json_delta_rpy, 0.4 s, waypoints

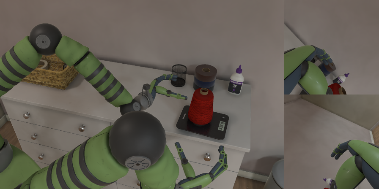R 548 -410 241, 79 59 17, 60 -80 -1, 118, tips 15 -28 141, 23 110 144, 6 110 144. L 761 -153 229, 84 -52 -16, -53 -85 0, 118, tips 15 28 141, 23 -110 144, 6 -110 144. Camera 4 -708 944, 54 56 -63, 71 -70 0

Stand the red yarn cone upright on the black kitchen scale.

{"done": true}
